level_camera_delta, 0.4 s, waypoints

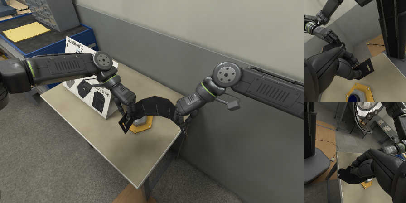R 109 424 269, 2 99 -11, -98 0 -17, 0, tips 12 37 104, 20 44 106, 5 45 105, -8 37 47, -19 35 43. L -100 455 332, 0 98 -21, -87 11 48, 10, tips 13 -26 104, 20 -51 105, 6 -48 105, -9 -34 55, -18 -33 50. Base. Head 3 49. Camera 647, 0 75 66, 100 0 0

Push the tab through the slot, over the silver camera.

R500500500t505533480i494480488m499482489r500500500l500500500 L500500500500500500490t500493500i500507500m500505500r500500500l500500499 B500500500
